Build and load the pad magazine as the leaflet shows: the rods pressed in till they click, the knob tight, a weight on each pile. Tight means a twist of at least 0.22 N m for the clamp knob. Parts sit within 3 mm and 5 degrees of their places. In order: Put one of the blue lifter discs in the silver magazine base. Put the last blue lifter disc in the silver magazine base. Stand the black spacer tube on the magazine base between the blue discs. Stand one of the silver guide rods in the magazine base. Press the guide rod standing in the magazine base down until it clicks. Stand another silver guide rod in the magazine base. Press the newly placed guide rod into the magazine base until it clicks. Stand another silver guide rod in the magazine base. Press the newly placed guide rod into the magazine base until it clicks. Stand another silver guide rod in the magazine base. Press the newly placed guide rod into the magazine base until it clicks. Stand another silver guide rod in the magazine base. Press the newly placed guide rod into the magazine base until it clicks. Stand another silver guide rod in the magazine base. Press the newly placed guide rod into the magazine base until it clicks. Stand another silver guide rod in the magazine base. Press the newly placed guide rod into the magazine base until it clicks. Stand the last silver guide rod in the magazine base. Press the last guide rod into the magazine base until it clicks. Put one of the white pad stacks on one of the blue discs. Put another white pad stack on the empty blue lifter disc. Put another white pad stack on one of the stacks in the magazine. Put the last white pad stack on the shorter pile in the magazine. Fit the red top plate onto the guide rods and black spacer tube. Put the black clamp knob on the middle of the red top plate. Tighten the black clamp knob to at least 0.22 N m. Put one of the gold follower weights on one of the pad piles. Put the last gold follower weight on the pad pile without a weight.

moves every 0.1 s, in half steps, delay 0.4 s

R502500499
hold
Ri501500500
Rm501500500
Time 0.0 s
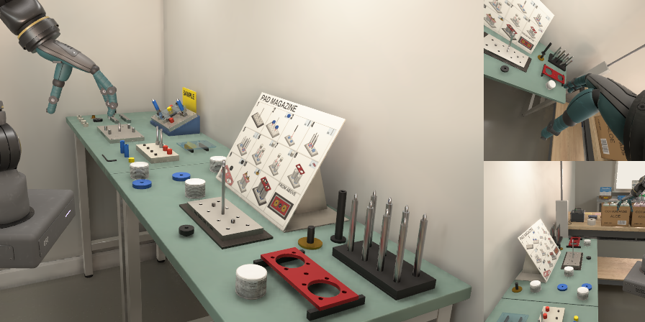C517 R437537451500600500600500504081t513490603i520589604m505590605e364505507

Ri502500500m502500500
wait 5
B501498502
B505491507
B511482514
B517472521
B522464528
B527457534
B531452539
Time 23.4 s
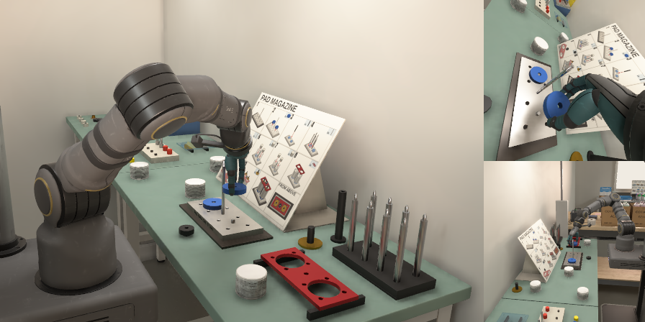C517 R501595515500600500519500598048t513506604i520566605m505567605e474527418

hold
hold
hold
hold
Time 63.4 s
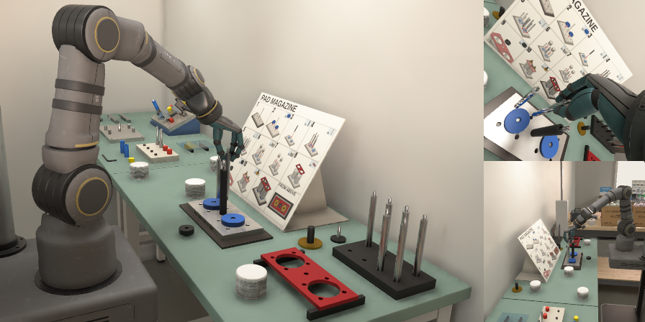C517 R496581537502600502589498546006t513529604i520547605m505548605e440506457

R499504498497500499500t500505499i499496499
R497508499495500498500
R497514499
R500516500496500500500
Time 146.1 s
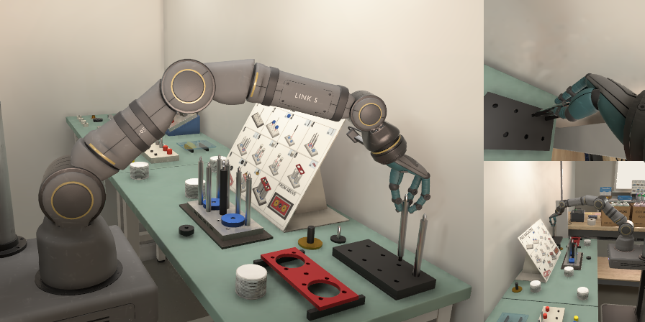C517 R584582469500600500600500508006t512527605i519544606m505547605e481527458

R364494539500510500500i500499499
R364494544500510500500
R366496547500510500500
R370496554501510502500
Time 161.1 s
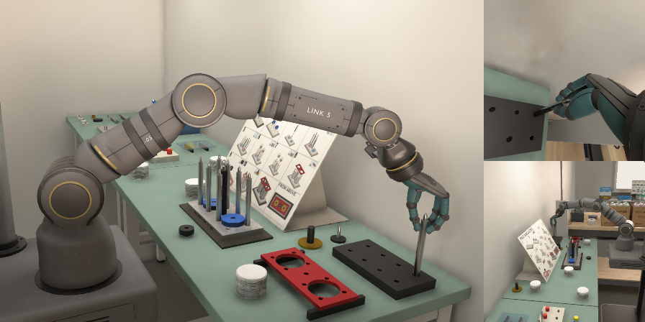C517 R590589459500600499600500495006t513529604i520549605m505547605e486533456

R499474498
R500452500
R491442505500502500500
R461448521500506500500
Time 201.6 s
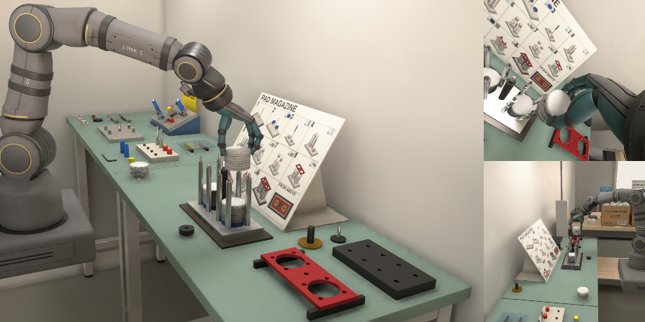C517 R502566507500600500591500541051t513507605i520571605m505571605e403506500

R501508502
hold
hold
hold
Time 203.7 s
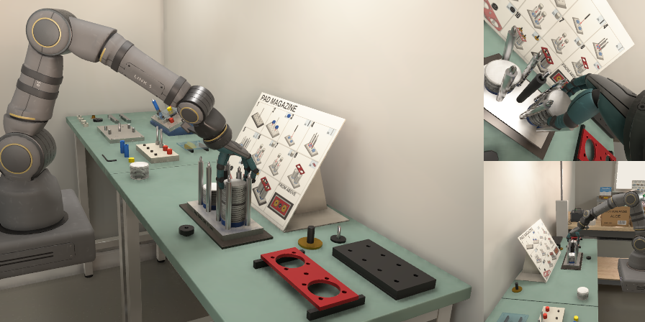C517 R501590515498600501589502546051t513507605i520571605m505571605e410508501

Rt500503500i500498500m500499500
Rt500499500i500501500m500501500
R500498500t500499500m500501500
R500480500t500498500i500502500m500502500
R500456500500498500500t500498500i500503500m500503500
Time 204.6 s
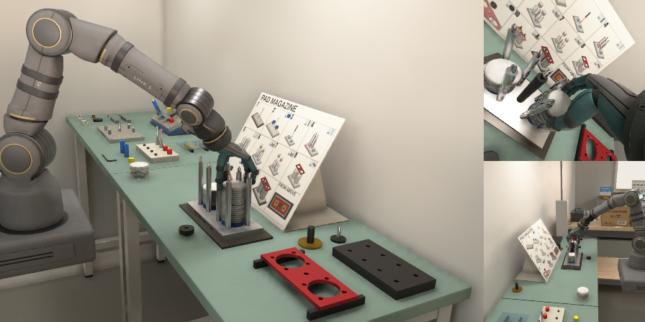C517 R501590515498600501589502545055t513505605i520573605m505572605e410508501

R458444582500496500500
R447486604500496500500
R440518616500496500500
R438530620500496500500
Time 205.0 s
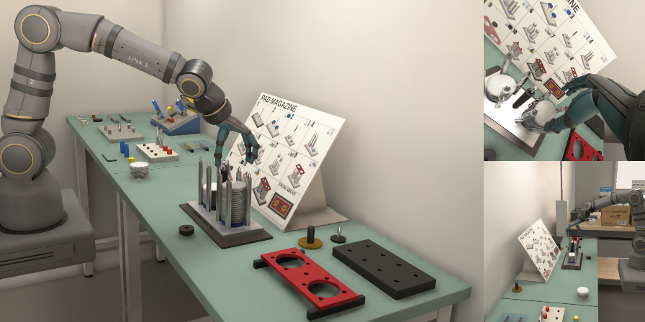C517 R500574517498600501588501547068t513499605i520580605m505579605e405507501

R435534619500496500500
R434534618500496500500
R431534617500496500500
R428534614500496500500
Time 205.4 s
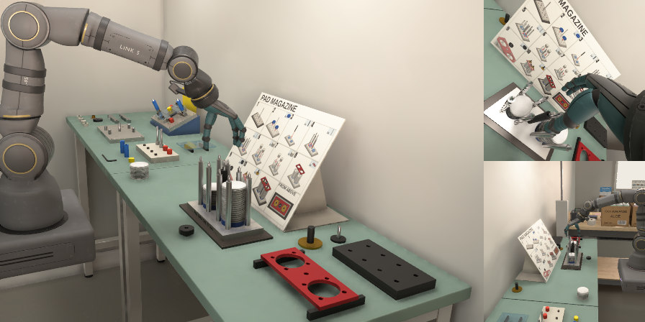C517 R491571533498600501587501549069t513498605i520580605m505580605e397505502

R424534612500496500500
R420534609500496500500
R415536607502496499500
R412536602502496499500
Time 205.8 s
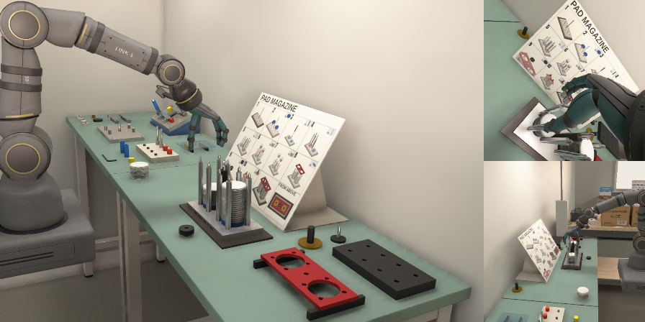C517 R481577552499600500586501550069t513498605i520580605m505580605e394505503

R408534600502496499500
R406534596500496500500
R403534593
R399534591500496500500
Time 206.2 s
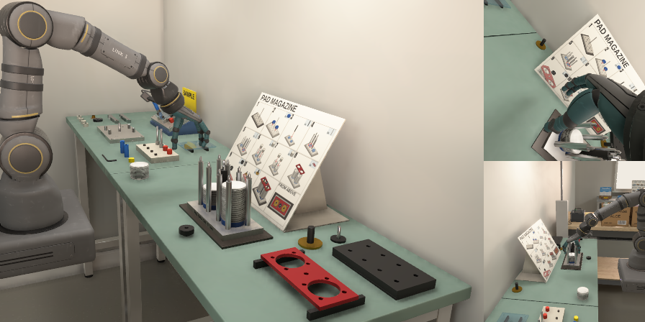C517 R467583570499600500585501552069t513498605i520580605m505580605e394505505

R398534589
R398534589502496499500
R401534586
R407538580502496499500
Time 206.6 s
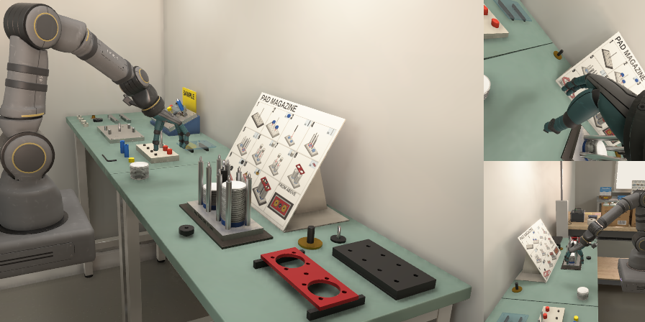C517 R452588586500600499584501554069t513498605i520580605m505580605e396506509

R428544560
R455548538
R480536518
R494520506
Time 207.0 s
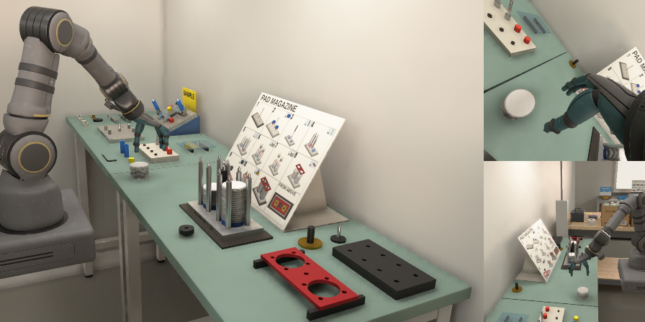C517 R435594601500600499583500556069t513498605i520580605m505580605e400508516

hold
hold
hold
hold
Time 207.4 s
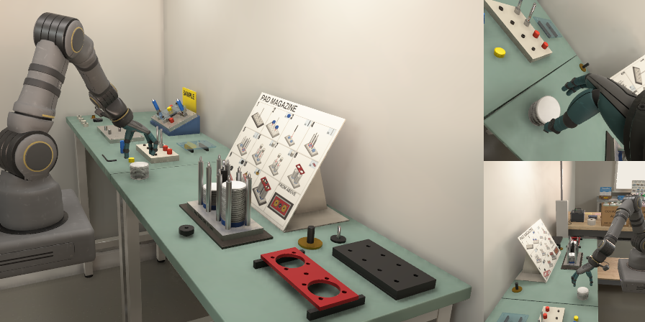C517 R427601608500600499582500557069t513498605i520580605m505580605e403511525

hold
hold
R503498496
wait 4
R502516499
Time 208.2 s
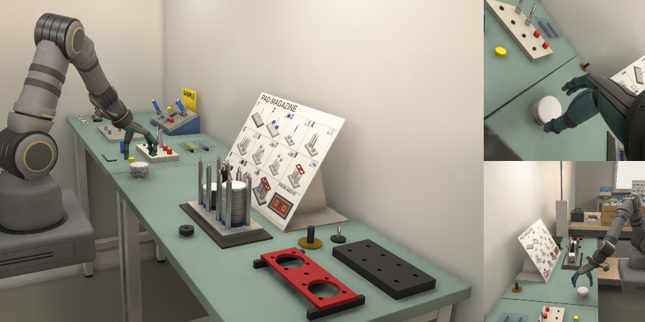C517 R427602608500600500582500557069t513498605i520580605m505580605e404511525

R500532500501498502500
R499546498
R499546498
R501534497
hold
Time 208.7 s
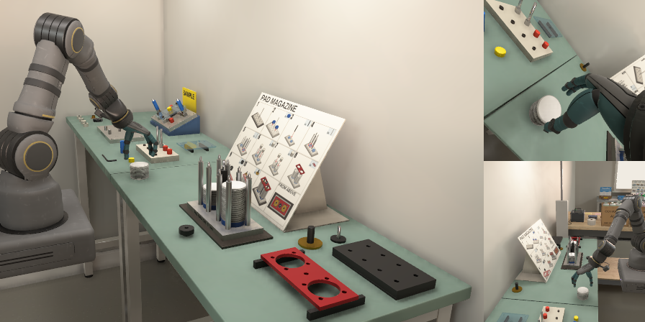C517 R427602607500600500582500557069t513498605i520580605m505580605e404511525

hold
hold
hold
Rt500504500i500496500m500495500
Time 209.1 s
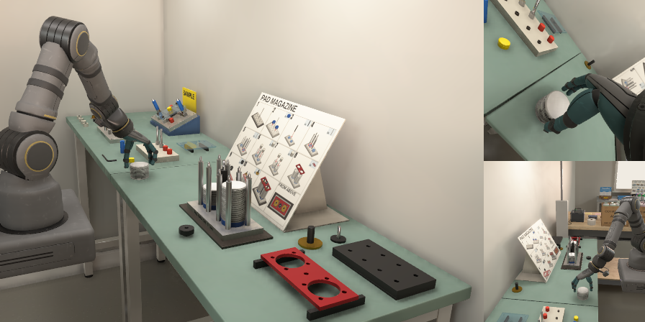C517 R427609607500600500582500557069t513498605i520580605m505580605e405513528

hold
Rt500504500i500496500m500495500
Rt500504500i500496500m500495500
Rt500504500i500495500m500495500
Rt500504500m500495500
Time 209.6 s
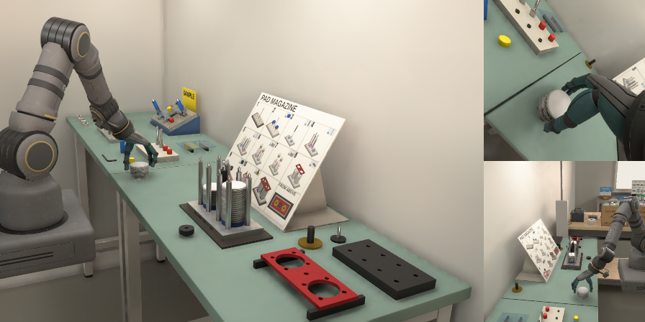C517 R427610607500600500582500557068t513499605i520579605m505579605e405514529

Rt500504500i500495500m500495500
Rt500499500i500495500m501500500
Ri500499500
Rt500504500m500498500
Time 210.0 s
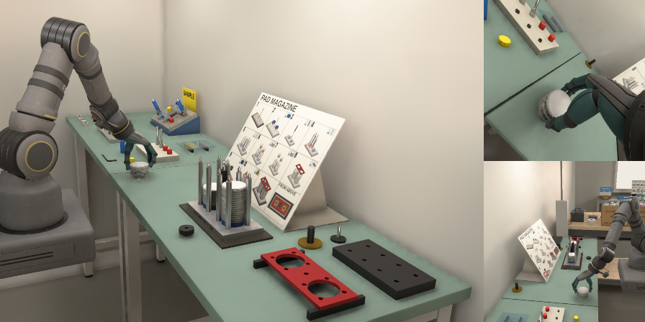C517 R427610607500600500582500557056t513504605i520574605m505572605e405514529

Rt500510500i499498500m500496499
Rt500514500i499496500m499494499
Rt500512500
Ri500494500m500494499
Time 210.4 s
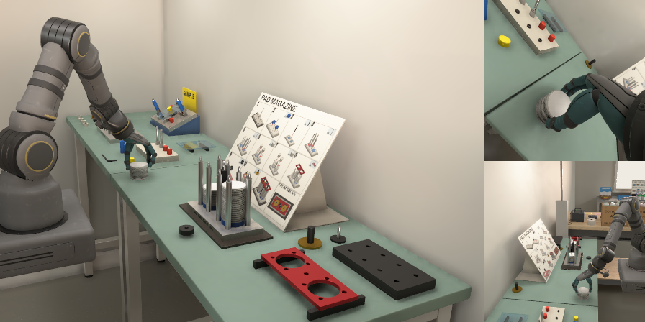C517 R427610607500600500582500557054t513504605i520570605m506571605e405514529

Rm500493499
hold
hold
R502478499
R502454499
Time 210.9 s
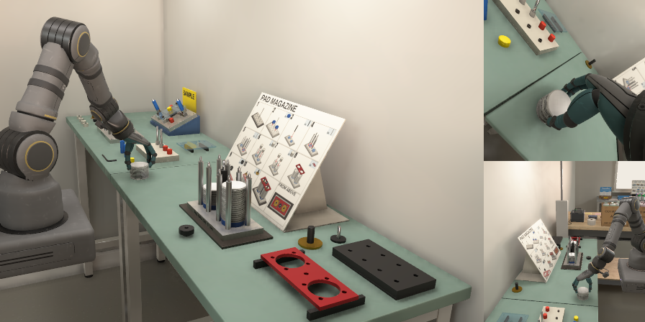C517 R427610607500600500582500557051t513507605i520571606m505570605e405514529

R504418498500502500500
R509396491
R529394469500504500500
R551408443500504500500
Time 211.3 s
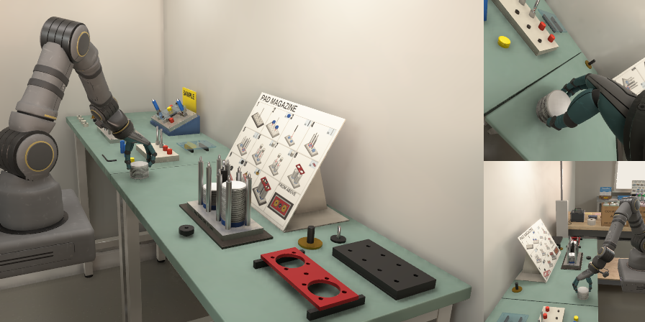C517 R427608607500600500582500557051t513506605i520570606m505570605e405513528

R574430419500506500500
R588446407500506500500
R593456399500506500500
R594460397498506501500
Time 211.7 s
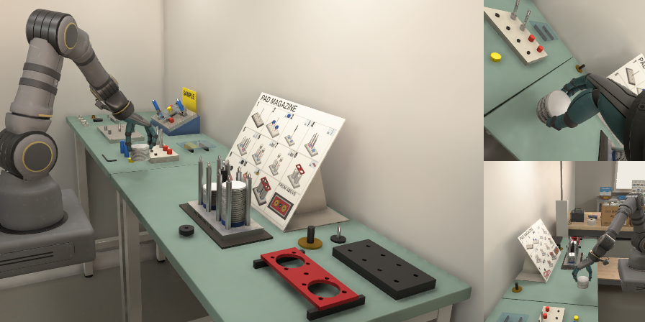C517 R429593605500600500583500556051t513506605i520570606m505569605e401509521

R594462397
R594462397498504501500
R595462399500504500500
R594462397500506500500
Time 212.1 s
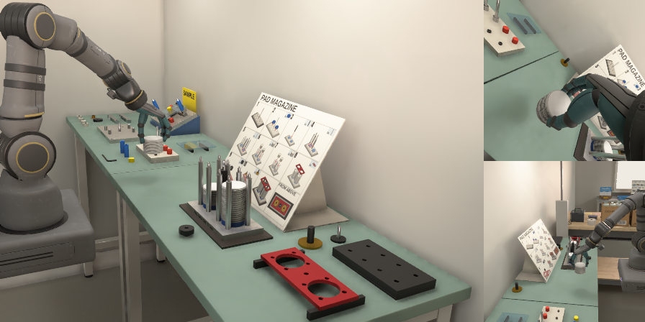C517 R443584590500600501584500553051t513506605i520570606m505569605e394506509

R594464397
R594462397499506498500
R595462399
R595462399499504498500
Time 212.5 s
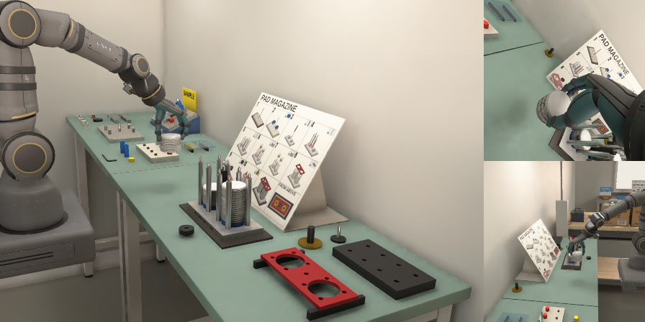C517 R458578573499600501586500551051t513506605i520570606m505569605e388505503

R594464397498504501500
R590470401498506501500
R570494423
R548516449
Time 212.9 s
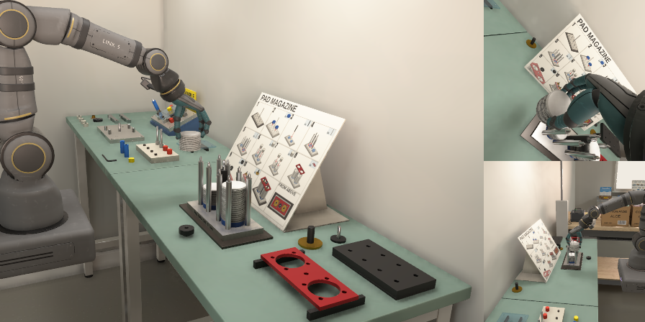C517 R473572557500600501587500549051t513506605i520570606m505569605e388505500

R524524473499502498500
R511516487
hold
hold
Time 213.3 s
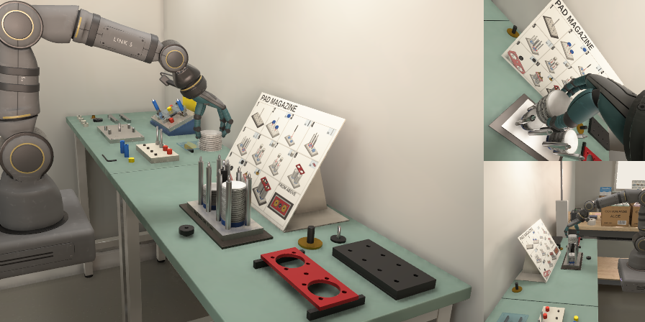C517 R487568542499600500589501546051t513506605i520570606m505569605e393505501

hold
hold
hold
hold
